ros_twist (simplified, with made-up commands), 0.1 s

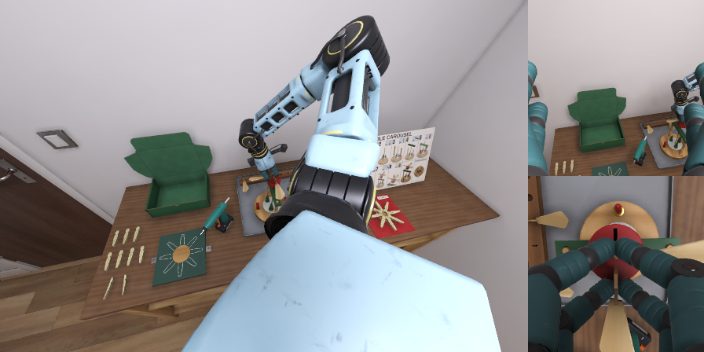R 274 -497 271, -25 -24 -94, -63 77 -3, 0, tips 19 -7 130, 19 6 130, -19 8 131, -19 -8 131. L 349 135 830, 47 -88 -7, -88 -47 -1, 112, tips 19 66 131, 19 -66 131, -19 -66 131, -19 66 131. Base. Head -63 49. Camera 88 -70 799, 30 -58 -76, -89 -46 0

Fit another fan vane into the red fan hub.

right_twist: {linear: {x: 0.004, y: 0.002, z: -0.023}, angular: {x: 0.00, y: 0.00, z: 0.00}}
right_gripper: {position: 0.000}
right_thumb: {thumb_x: 0.000, thumb_y: 0.000, thumb_z: 0.000}
right_index: {index_x: 0.000, index_y: 0.000, index_z: 0.000}
right_middle: {middle_x: 0.000, middle_y: 0.000, middle_z: 0.000}
right_ring: {ring_x: 0.000, ring_y: 0.000, ring_z: 0.000}
left_twist: {linear: {x: 0.000, y: 0.000, z: 0.000}, angular: {x: 0.00, y: 0.00, z: 0.00}}
left_gripper: {position: 0.112}
left_thumb: {thumb_x: 0.000, thumb_y: 0.000, thumb_z: 0.000}
left_index: {index_x: 0.000, index_y: 0.000, index_z: 0.000}
left_middle: {middle_x: 0.000, middle_y: 0.000, middle_z: 0.000}
left_ring: {ring_x: 0.000, ring_y: 0.000, ring_z: 0.000}
cmd_vel: {linear: {x: 0.000, y: 0.000}, angular: {z: 0.00}}
head: {pan: 0.00, tilt: 0.00}
